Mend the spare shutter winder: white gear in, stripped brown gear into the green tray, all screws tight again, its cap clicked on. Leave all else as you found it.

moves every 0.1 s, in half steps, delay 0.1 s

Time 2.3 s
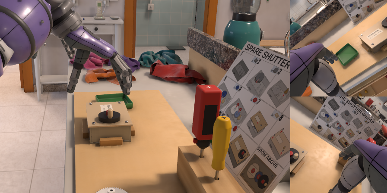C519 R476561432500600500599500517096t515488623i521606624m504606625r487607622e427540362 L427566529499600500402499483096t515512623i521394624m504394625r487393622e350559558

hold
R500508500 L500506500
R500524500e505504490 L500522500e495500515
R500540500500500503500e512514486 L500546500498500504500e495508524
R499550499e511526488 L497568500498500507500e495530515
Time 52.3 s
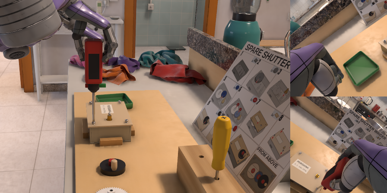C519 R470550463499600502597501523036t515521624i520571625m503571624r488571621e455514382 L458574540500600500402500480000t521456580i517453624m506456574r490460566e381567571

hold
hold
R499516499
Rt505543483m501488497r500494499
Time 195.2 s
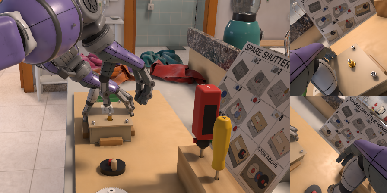C519 R490566431500600500590500544060t515509624i521585626m504584625r487585622e438528351 L477598480510599502402510481096t515516620i521388620m504388621r487388619e420571543

hold
hold
hold
hold
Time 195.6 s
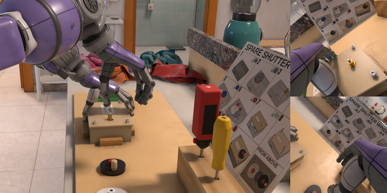C519 R490566431500600500590500544060t515509624i521585626m504584625r487585622e438528351 L477598480510599502402510481096t515515620i521387620m504387621r487387619e420571543

Li500510504r501505501
hold
hold
Lt498489503i500510503r500503501
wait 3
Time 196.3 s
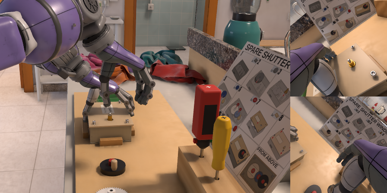C519 R490566431500600500590500544060t515509624i521585626m504584625r487585622e438528351 L477598480510599501402510480096t515516620i521387620m504387621r487387619e420571543

hold
hold
hold
hold
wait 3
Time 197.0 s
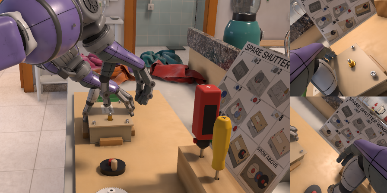C519 R490566431500600500590500544060t515509624i521585626m504584625r487585622e438528351 L477598480510599502402510480096t515516620i521387620m504387621r487387619e420571543

hold
hold
hold
hold
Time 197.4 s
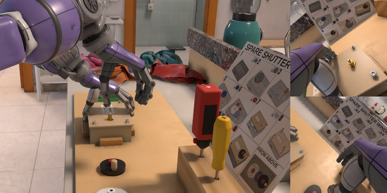C519 R490566431500600500590500544060t515509624i521585626m504584625r487585622e438528351 L477598480510599502402510480096t515516620i521387620m504387621r487387619e420571543

Lt499489502r500504501
hold
hold
hold
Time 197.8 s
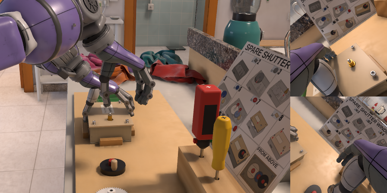C519 R490566431500600500590500544060t515509624i521585626m504584625r487585622e438528351 L477598480510599502402510480096t515515620i521387620m504387621r487387618e420571543

L500500500
hold
hold
hold
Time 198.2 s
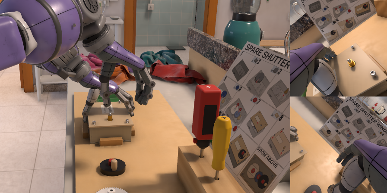C519 R490566431500600500590500544060t515509624i521585626m504584625r487585622e438528351 L477598480510599502402510480096t515514620i521387620m504387621r487387618e420571543

hold
Lt498492502i500511504r501505502
hold
hold
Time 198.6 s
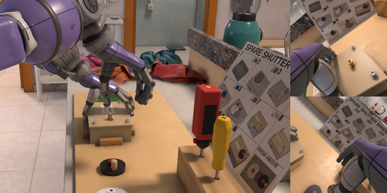C519 R490566431500600500590500544060t515509624i521585626m504584625r487585622e438528351 L477598480510599502402510480096t515515620i521387620m504387621r488387618e420571543

hold
L497500500
hold
hold
L499502501
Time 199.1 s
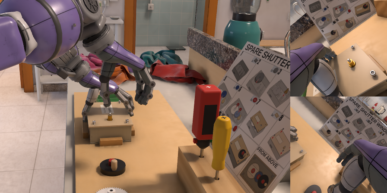C519 R490566431500600500590500544060t515509624i521585626m504584625r487585622e438528351 L477598480510599502402510480096t515515620i521387620m504387621r488388619e420571543

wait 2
L500494500499500501500r500506502
L500486500497500500500
L501480501496500498500
L501480501496500498500
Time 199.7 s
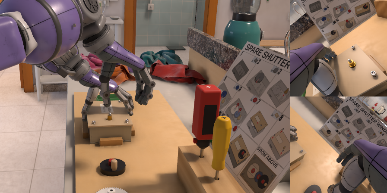C519 R490567431500600500590500544060t515509624i521585626m504584625r487585622e438528351 L476597480510600500402510480096t515515620i521387620m504387621r488388619e420571543

L500488500497500500500
L500494500
hold
hold
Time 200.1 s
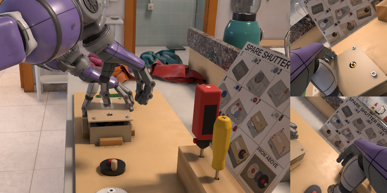C519 R490566431500600500590500544060t515509624i521585626m504584625r487585622e438528351 L477594480510599498403510480096t515515620i521387620m504387621r488388619e420570543

hold
Rt500498500i499503500m500495498r500499500
Rt500491501i497510500m500481489r500484495
Rt500484500i495517499m501463469r501462478
Rt500482499i495517498m502466460r502459458
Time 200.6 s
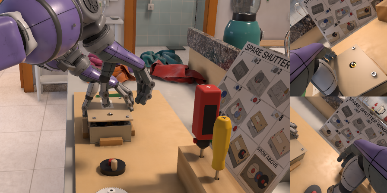C519 R490566431500600500590500544062t515504625i520591626m504571619r487576619e438528351 L477594480510599498403510480096t515515620i521387620m504387621r488388619e420570543

Rt500487498m502480462r503472456
Rr502490469
hold
Rm500500497r500499494
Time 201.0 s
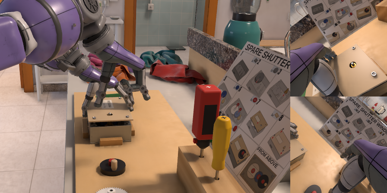C519 R490566431500600500590500544071t515489623i515605624m506543576r490539572e438528351 L477594480510599498403510480096t515515620i521387620m504387621r488388619e420570543

Rt500502501i499497501r500501496 L500496500
Rt500508501i499492501 L500482500e507486502
Rt500512501i500488501r500501498 L500464500e513478502
Rt500513501i500488501 L501448504499500499500e514474504
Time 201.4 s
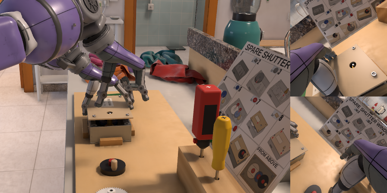C519 R490566431500600500590500544065t515492624i515599625m506543575r490540567e438528351 L477592480511599498403510480096t515515620i521387620m504387621r488388619e420569544

Ri500489500 L498444513
Ri500490500 L492460545
R498502507t500502498i500497500 L485480576
R489514542t500507499i500496500 L481494593
